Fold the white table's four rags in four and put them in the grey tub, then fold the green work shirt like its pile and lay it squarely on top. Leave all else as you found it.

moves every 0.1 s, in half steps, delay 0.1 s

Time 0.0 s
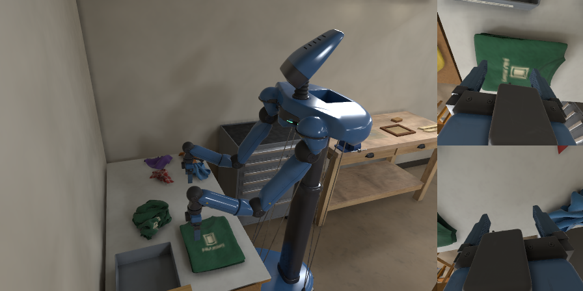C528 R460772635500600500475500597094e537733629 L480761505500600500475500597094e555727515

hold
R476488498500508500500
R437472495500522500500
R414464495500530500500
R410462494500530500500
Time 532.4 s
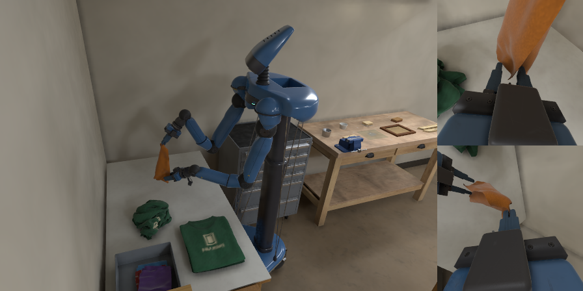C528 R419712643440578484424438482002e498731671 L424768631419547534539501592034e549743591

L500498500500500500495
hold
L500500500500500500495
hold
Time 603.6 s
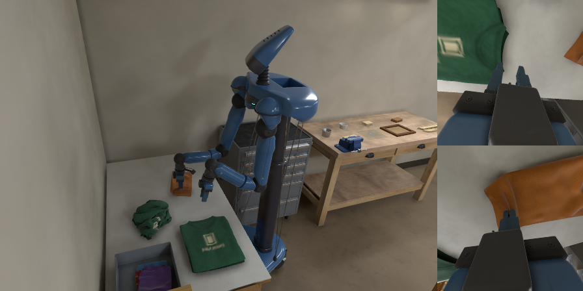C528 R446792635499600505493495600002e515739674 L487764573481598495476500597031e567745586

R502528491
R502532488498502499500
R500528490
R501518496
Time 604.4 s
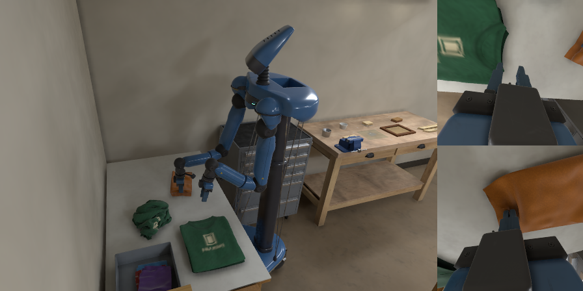C528 R447799633500600504494496600002e514739673 L487764573481598495476500597031e567745586

R499502479499498502540
R501500486500500500540
R501500496500500500540
R500500500500500500539
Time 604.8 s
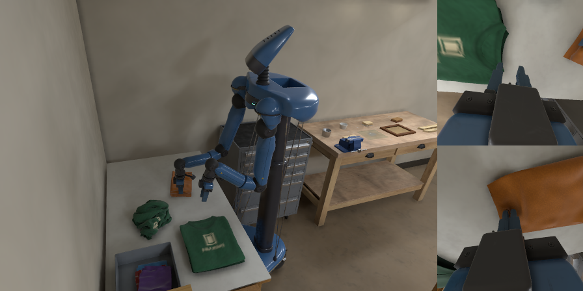C528 R446799630500600504493496600012e514738672 L487764573481598495476500597031e567745586

hold
hold
hold
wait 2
R501506498
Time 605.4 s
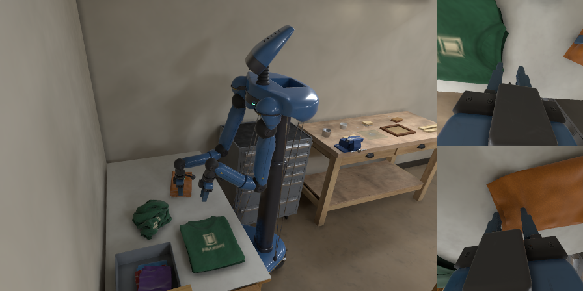C528 R446799630500600504493496600044e513738672 L487764573481598495476500597031e567745586

R501510498
R500506500
hold
hold
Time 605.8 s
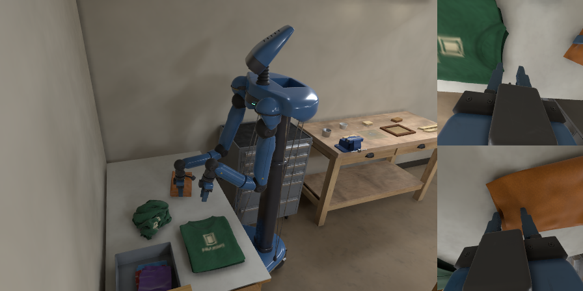C528 R446801630500600504493496600044e513738672 L487764573481598495476500597031e567745586

R502496504500500500504
R501494508503500500500
R500496510
R498500512
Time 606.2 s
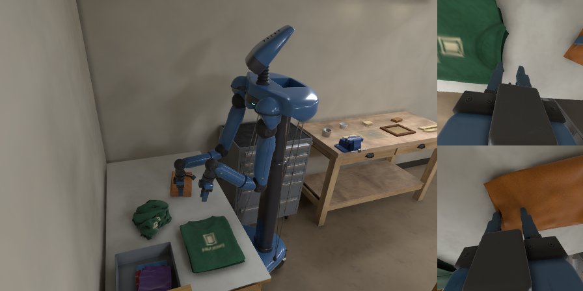C528 R447800631500600505493495600044e514739672 L487764573481598495476500597031e567745586

R498504509
R499506504
R500504500
hold
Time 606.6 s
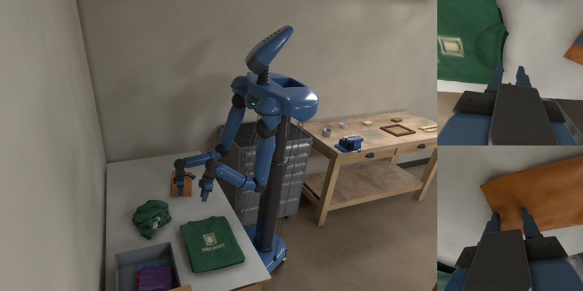C528 R446801633500600505493495600048e514739673 L487764573481598495476500597031e567745586

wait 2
R500502500500500500497
R500504500
hold
R502506501
R500506503500500500497
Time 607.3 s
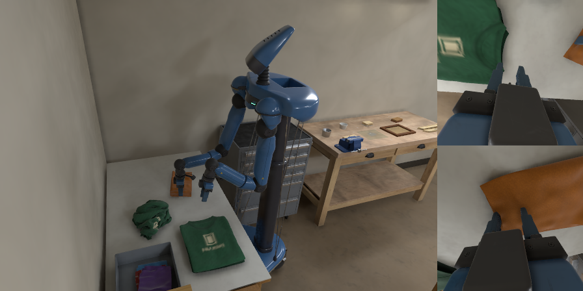C528 R446801632499600504493495600045e514739673 L487764573481598495476500597031e567745586

hold
R500506503501500498497
hold
R502506501503500500497
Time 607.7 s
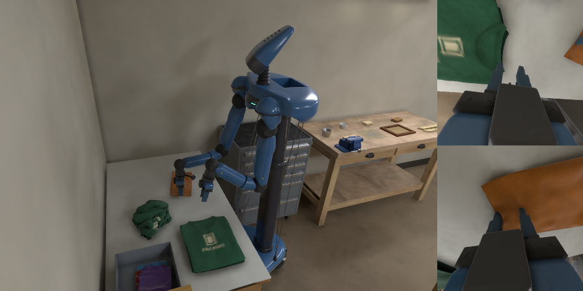C528 R446801632500600504493496600039e514739673 L487764573481598495476500597031e567745586

hold
R500506503502500501497
hold
R502506504501500498497
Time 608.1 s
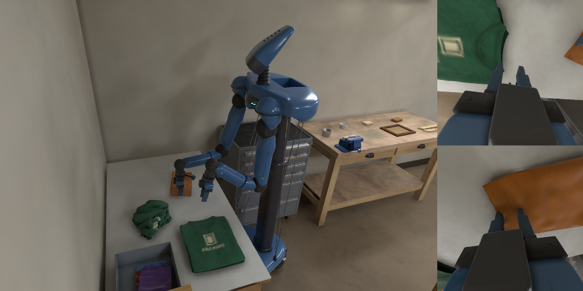C528 R446801632499600504493496600033e514739673 L487764573481598495476500597031e567745586

hold
R500508503503500500497
hold
R502506501501502498497
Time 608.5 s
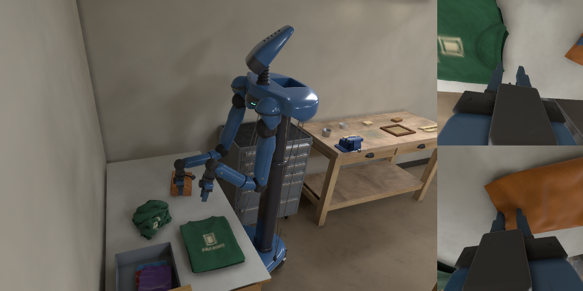C528 R446801632499600504493496600027e514739673 L487764573481598495476500597031e567745586

hold
R500506503503500500497
R502508504
R502508504500500500497
